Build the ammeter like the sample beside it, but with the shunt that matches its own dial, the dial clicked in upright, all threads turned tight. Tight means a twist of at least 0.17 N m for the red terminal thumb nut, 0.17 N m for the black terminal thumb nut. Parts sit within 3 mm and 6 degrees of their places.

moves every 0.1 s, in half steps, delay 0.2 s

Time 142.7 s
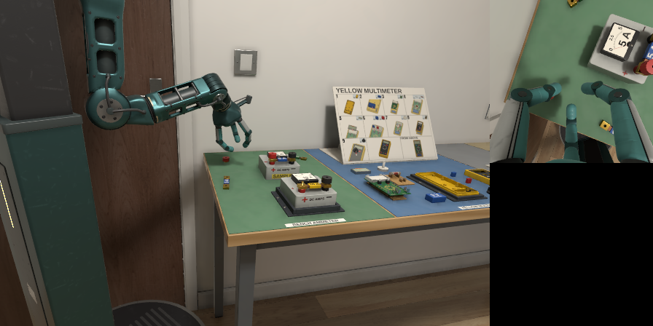C520 R496566482528592527511525404038t500473652i524514652m476514653e426528414

R477508531471488525500
R483506518480492516500
R491502509
hold
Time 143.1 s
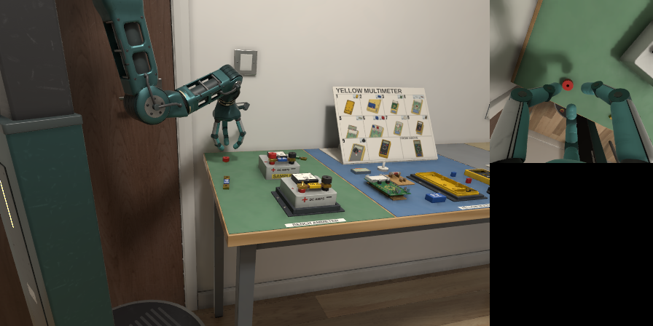C520 R487570491502600502525502403038t500473652i524514652m476514653e444526429

hold
hold
R501512498
R501524498
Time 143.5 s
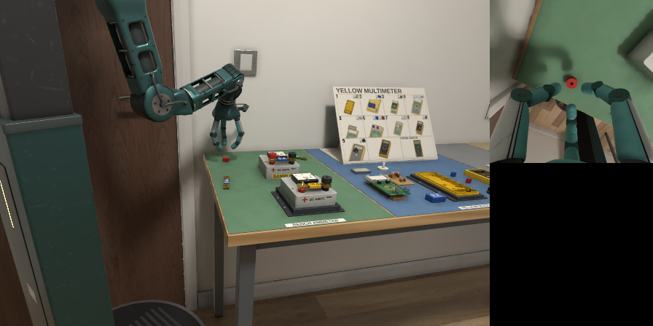C520 R487570492500600500526500403038t500473652i524514652m476514653e445526430

R501534498
R501540498
R500538500
R500532500
